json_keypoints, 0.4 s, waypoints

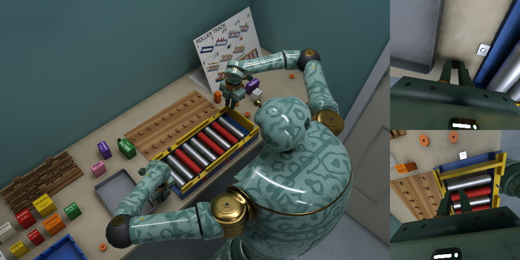R 478 -231 996, 0 2 -100, -100 0 0, 20. L 386 252 864, 0 0 -100, 0 -100 0, 17. Base. Camera -164 599 2134, 45 -43 -79, -68 -73 1
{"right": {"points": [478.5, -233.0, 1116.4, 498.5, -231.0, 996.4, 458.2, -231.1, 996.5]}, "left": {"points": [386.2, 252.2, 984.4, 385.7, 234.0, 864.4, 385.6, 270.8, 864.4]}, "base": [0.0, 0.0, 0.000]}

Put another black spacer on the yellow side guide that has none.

{"right": {"points": [472.1, -227.0, 1112.9, 497.5, -217.7, 993.1, 447.1, -231.8, 992.7]}, "left": {"points": [386.2, 247.4, 1062.4, 385.8, 237.5, 942.3, 385.7, 257.5, 942.4]}, "base": [0.1, -0.2, 0.000]}
